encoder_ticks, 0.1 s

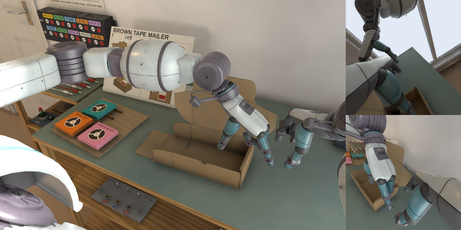R joints 66 74 -33 101 104 -60 -12, 683 -410 157, -10 30 -95, 85 52 7, 50, tips 21 10 153, 21 106 155, 8 54 93. L joints 111 6 -85 87 87 -57 -9, 643 -318 133, 0 0 -100, -3 100 0, 85, tips 21 14 152, 22 -129 153, 8 -54 94. Torso joints 406. Base. Camera 56 -500 710, 66 47 -59, 54 -84 -6
2801,2892,1674,3199,3233,1366,1915,50,21,10,153,21,106,155,8,54,93,3306,2118,1079,3040,3033,1403,1941,85,21,14,152,22,-129,153,8,-54,94,406,0,0,2048

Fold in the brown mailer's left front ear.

2803,2892,1674,3200,3231,1366,1918,41,21,18,153,21,99,155,8,54,93,3299,2151,1090,3074,3039,1404,1933,73,21,3,154,22,-123,155,8,-54,93,406,0,0,2048
